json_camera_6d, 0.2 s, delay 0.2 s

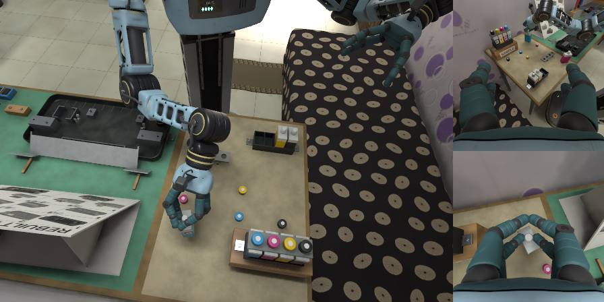R -98 155 546, -29 94 20, -94 -32 15, 0, tips 19 -6 130, 19 7 130, -19 14 131, -19 -14 131. L 345 -217 593, -74 67 6, -61 -70 38, 112, tips 19 66 131, 19 -66 131, -19 -66 131, -19 66 131. Base. Camera 679, 3 -51 -86
{"right": {"position": [-0.098, 0.155, 0.546], "rotation": [-0.208, 0.140, -0.968, -0.935, -0.318, 0.155], "gripper": 0.000, "thumb": [0.019, -0.006, 0.130], "index": [0.019, 0.007, 0.130], "middle": [-0.019, 0.014, 0.131], "ring": [-0.019, -0.014, 0.131]}, "left": {"position": [0.345, -0.217, 0.593], "rotation": [-0.293, -0.246, -0.924, -0.607, -0.699, 0.378], "gripper": 0.112, "thumb": [0.019, 0.066, 0.131], "index": [0.019, -0.066, 0.131], "middle": [-0.019, -0.066, 0.131], "ring": [-0.019, 0.066, 0.131]}, "base": [0.000, 0.000, 0.000]}

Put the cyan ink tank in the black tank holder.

{"right": {"position": [-0.063, 0.113, 0.561], "rotation": [0.105, 0.176, -0.979, -0.992, 0.089, -0.091], "gripper": 0.000, "thumb": [0.019, -0.004, 0.130], "index": [0.019, 0.004, 0.129], "middle": [-0.019, 0.009, 0.129], "ring": [-0.019, -0.008, 0.129]}, "left": {"position": [0.345, -0.217, 0.592], "rotation": [-0.295, -0.246, -0.923, -0.608, -0.697, 0.380], "gripper": 0.112, "thumb": [0.019, 0.066, 0.131], "index": [0.019, -0.066, 0.131], "middle": [-0.019, -0.066, 0.131], "ring": [-0.019, 0.066, 0.131]}, "base": [0.000, 0.000, 0.000]}
